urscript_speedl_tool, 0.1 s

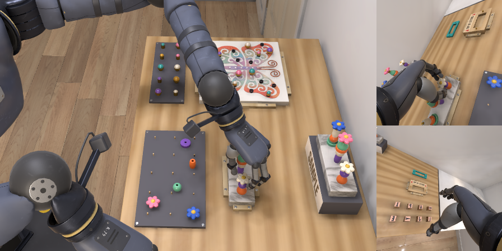R -79 647 299, 0 100 0, 91 0 -41, 96, tips 15 -12 123, 21 106 124, 4 106 125, -13 107 122, -28 104 102. L 128 821 610, 0 100 0, -76 0 65, 34, tips 15 -21 124, 24 -70 126, 6 -70 126, -9 -40 59, -21 -40 53. Camera 890, 0 73 68, 100 0 0

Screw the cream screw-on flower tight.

speedl(in_tool([0.000, 0.000, 0.000, 0.00, 0.00, 0.00]), a=5) # right
rq_move(0) # right
set_thumb([0.000, 0.000, 0.000]) # right
set_index([0.000, 0.000, 0.000]) # right
set_middle([0.000, 0.000, 0.000]) # right
set_ring([0.000, 0.000, 0.000]) # right
set_little([0.000, 0.000, 0.000]) # right
speedl(in_tool([0.000, 0.000, 0.000, -0.01, 0.01, -1.74]), a=5) # left
rq_move(161) # left
set_thumb([0.000, 0.000, 0.000]) # left
set_index([0.000, -0.014, 0.000]) # left
set_middle([0.000, -0.012, 0.000]) # left
set_ring([0.000, 0.000, 0.015]) # left
set_little([-0.001, 0.005, 0.019]) # left
